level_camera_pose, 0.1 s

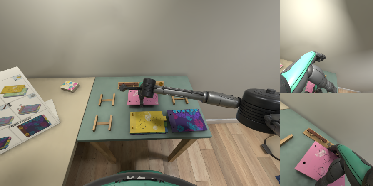R 11 532 414, -4 100 2, 2 -2 100, 96, tips 16 -17 121, 21 111 122, 4 108 124, -13 110 119, -27 98 105. L -59 36 367, 82 51 24, 36 -14 -92, 96, tips 15 12 123, 21 -106 124, 4 -106 125, -13 -107 122, -28 -104 102. Base. Head 0 48. Camera 565, 0 77 64, 100 0 0
R503633354496600502502498600096t500500500i500500500m500500500r500500500l500500500 L485509342582551524536486408096t500500500i500500500m500500500r500500500l500500500 B500500500 E500500

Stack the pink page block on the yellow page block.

R504626350496600502501498600096t499514503i500488504m501494501r500498501l499503498 E499500
